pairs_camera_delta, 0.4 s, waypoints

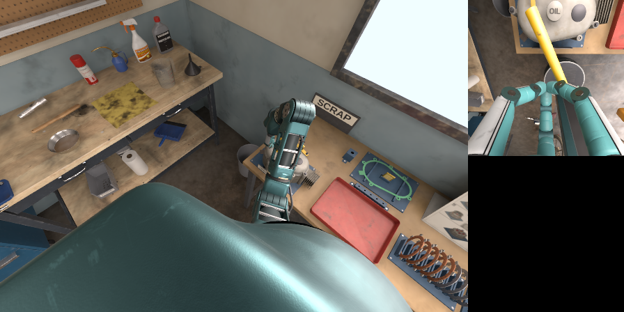R 148 -48 721, 0 52 86, 25 83 -50, 0, tips 0 -8 152, 7 4 152, -7 4 153. Base. Camera 900, 0 -52 -86

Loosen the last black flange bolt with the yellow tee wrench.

position x=+2 y=-6 z=+0 rotation rx=-0.2 ry=+1.1 rz=+1.7 thumb thumb_x=+0 thumb_y=+1 thumb_z=-2 index index_x=-2 index_y=-1 index_z=-2 middle middle_x=+2 middle_y=-1 middle_z=-2 | base forward=+0 left=+0 turn_left=+0.0
